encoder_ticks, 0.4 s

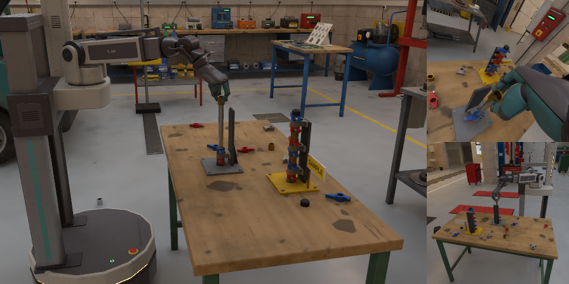R joints 41 96 52 2 -58 14, 559 -403 282, 15 12 -98, 62 -79 0, 19, tips 15 31 121, 24 64 123, 7 65 122, -8 29 64, -17 31 56. Torso joints 677. Base. Camera 199 -1811 637, 22 91 -34, 97 -23 0
2515,3143,52,2076,1391,2207,19,15,31,121,24,64,123,7,65,122,-8,29,64,-17,31,56,677,0,0,2048

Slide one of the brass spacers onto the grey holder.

2553,3091,45,2210,1450,2158,4,17,50,114,23,55,121,6,56,118,-8,28,63,-17,31,57,677,0,0,2048
